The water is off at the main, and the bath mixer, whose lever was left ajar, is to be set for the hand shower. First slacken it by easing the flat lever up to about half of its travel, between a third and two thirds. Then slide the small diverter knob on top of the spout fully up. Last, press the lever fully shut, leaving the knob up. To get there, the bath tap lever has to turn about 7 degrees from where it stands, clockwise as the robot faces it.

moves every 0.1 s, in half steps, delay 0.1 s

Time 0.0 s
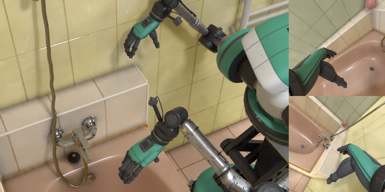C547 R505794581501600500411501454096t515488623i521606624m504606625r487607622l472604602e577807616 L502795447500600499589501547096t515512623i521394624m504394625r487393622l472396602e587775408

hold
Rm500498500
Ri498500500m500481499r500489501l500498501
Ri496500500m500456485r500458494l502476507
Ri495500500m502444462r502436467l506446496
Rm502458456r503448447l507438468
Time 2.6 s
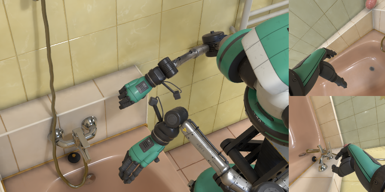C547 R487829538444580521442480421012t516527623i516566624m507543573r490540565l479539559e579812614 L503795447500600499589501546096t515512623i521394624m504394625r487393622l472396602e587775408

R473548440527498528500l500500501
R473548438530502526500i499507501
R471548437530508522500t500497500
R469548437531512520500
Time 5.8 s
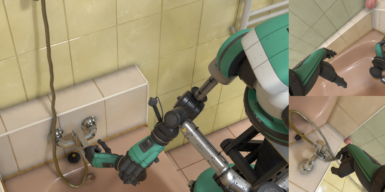C547 R460850509458502591410511458021t515521624i516572625m506544574r490540566l479539560e550831543 L502795447500600499589500546096t515512623i521394624m504394625r487393622l472396602e587775408

R502484500
R500488500
R500492500i498500500
hold
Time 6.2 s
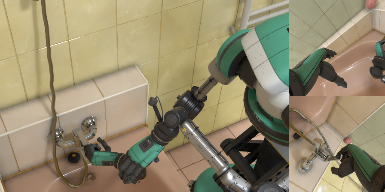C547 R460848509458502591410511458021t515521624i516572625m506544574r490540566l479539560e550831544 L502795447500600499589501546096t515512623i521394624m504394625r487393622l472396602e587775408

hold
hold
R502512500
R502528498
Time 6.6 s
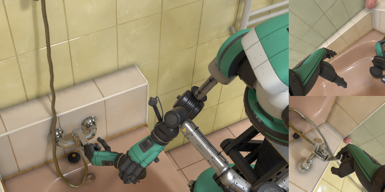C547 R460848509458502591410511458022t515521624i515572626m506543574r490540566l479539560e549831544 L502795447500600499589501546096t515512623i521394624m504394625r487393622l472396602e587775408

R497546493
R488554490i501500500
R477554494
R471550501
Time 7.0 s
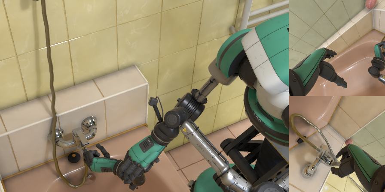C547 R458858508458501591410511458022t515521624i515572626m506543574r490540566l479539560e549830539 L502795447500600499589501546096t515512623i521394624m504394625r487393622l472396602e587775408

R469538514
R471524525
R476510528
R483504525
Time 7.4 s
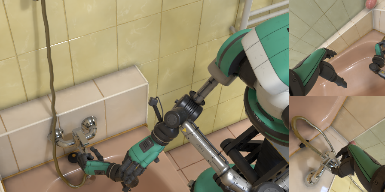C547 R451865511458501591410511458022t515521624i515572626m506544574r490540566l479539560e547826534 L502795447500600499589501546096t515512623i521394624m504394625r487393622l472396602e587775408

R490502520
R493500517
hold
hold
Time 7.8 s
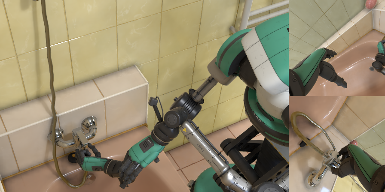C547 R449866515458502591410511458022t515521624i515572626m506544574r490540566l479539560e546826536 L502795447500600499589501546096t515512623i521394624m504394625r487393622l472396602e587775408

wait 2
Rt500503500i500497500
Rt500508500i500491500
Rt500512500i500488500
Rt500511500i501487500
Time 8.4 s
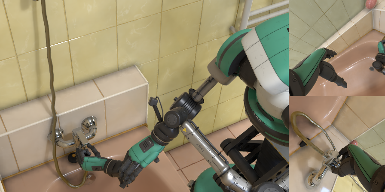C547 R449866515458502591410511458014t515526624i515567626m506543574r490540566l479539560e546826537 L502795447500600499589501546096t515512623i521394624m504394625r487393622l472396602e587775408

Rt500509500i500493500
Rt500503500i500495500
Rt500503499i500494498
Rt501511496i502486495m500500497r500500498l500500498
Rt501515494i503483493r500500497l501500497
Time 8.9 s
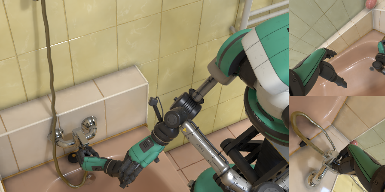C547 R449866515458502591410511458002t515534625i516558626m506544574r490540566l479539560e546826537 L502795447500600499589501546096t515512623i521394624m504394625r487393622l472396602e587775408

R502494500t501510496i502489495m500500497
R502488500t500507498i501492497m500500497r500500497l501501497
R500482500t500508497i502490496m500500497r500500497
R500480498t501513495i503485494m500500497l500500498
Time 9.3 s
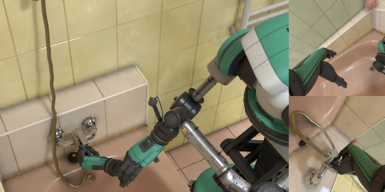C547 R449864515458502591410511458001t516535624i516557625m506544570r490540562l479540556e546827538 L502795447500600499589500546096t515512623i521394624m504394625r487393622l472396602e587775408

R502482498t501519493i504480492m500500497r500500497l500500498
R502486498t501516494i503482493m500500497l500500498
Rt500520492i502478490m500500497r500501497l500501498
R502496498t498522491i499475488m500500497l500501498
